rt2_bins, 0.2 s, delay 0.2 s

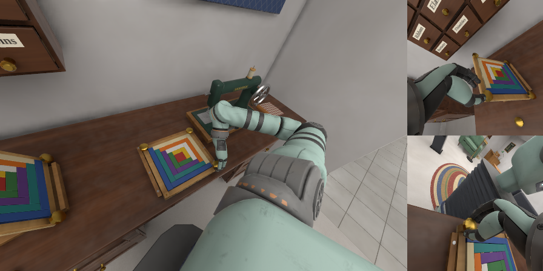R 208 -381 52, -4 3 -100, -65 75 5, 27, tips 13 20 105, 20 59 105, 6 60 106. L 466 130 305, 0 0 -100, -100 0 0, 25, tips 12 -21 104, 20 -59 105, 5 -58 105. Base. Head -54 41. Camera 163 -78 523, 27 -60 -75, -79 -58 18

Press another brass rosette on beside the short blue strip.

0 128 128 124 128 128 128 217 128 128 128 128 128 128 128 128 128 128 128 128 128 128 128 176 128 128 128 128 128 128 128 128 128 128 128 128 128 128
